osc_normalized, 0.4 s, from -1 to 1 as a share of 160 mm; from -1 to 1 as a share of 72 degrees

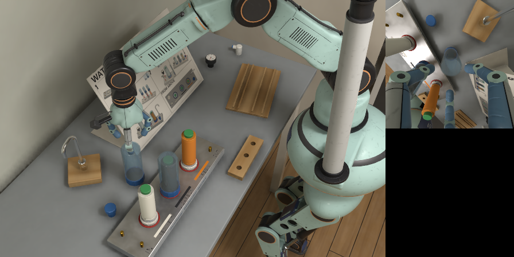R 439 385 190, -1 0 -100, 57 -82 -1, 67, tips 0 -41 146, 36 20 146, -36 21 146. Base. Camera -135 1033 1189, 33 -57 -75, -87 -50 0

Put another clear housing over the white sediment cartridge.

[0.028, 0.000, -0.037, 0.001, 0.000, 0.030, 0.05, 0.000, 0.000, 0.000, 0.000, 0.000, 0.000, 0.000, 0.000, 0.000, 0.000, 0.000, 0.000]
